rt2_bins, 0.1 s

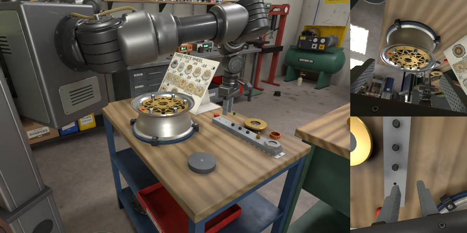R 563 -434 99, -1 0 -100, -98 21 1, 28. L 535 110 307, -21 -60 -77, 95 -33 0, 110. Base. Camera -295 -621 477, 80 42 -43, 46 -89 -1

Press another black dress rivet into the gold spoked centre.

0 132 121 121 129 127 130 189 128 128 128 128 128 128 0 128 128 128
